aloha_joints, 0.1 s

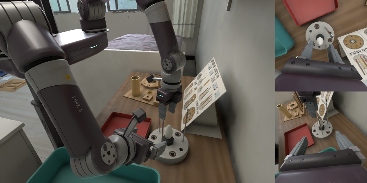R joints 13 58 57 31 -118 -67 -142, 508 -110 225, 5 82 -57, 100 -7 -1, 94. L joints -14 63 16 73 0 30 -3, 498 79 190, -4 1 -100, 30 95 0, 50. Torso joints 908. Base. Camera 666 -402 598, -46 72 -52, 86 51 -4
[-0.246, 1.099, 0.286, 1.282, -0.003, 0.517, -0.052, 0.53, 0.234, 1.011, 0.991, 0.540, -2.063, -1.169, -2.485, 1.00, 0.908, 0.000, 0.000, 0.000]

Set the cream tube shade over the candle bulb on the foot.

[-0.200, 0.968, 0.335, 1.434, 0.056, 0.535, 0.146, 0.77, 0.233, 1.010, 0.992, 0.541, -2.063, -1.167, -2.485, 1.00, 0.908, 0.000, 0.000, 0.000]
